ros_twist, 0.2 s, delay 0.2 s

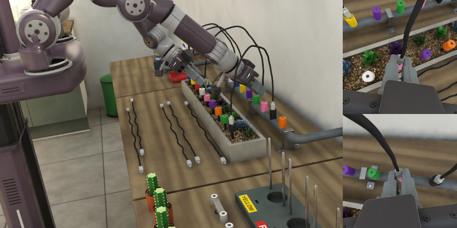R 684 -145 132, 67 19 -72, 28 -96 0, 11. L 534 8 146, 61 -35 -71, -51 -86 -1, 11. Base. Camera 226 -1335 589, 13 92 -37, 98 -18 -12

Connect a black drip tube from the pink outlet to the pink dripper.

right_twist: {linear: {x: 0.000, y: 0.000, z: 0.000}, angular: {x: 0.00, y: 0.00, z: 0.00}}
right_gripper: {position: 0.000}
left_twist: {linear: {x: 0.000, y: 0.000, z: 0.000}, angular: {x: 0.00, y: 0.00, z: 0.00}}
left_gripper: {position: 0.000}
cmd_vel: {linear: {x: 0.000, y: 0.000}, angular: {z: 0.00}}
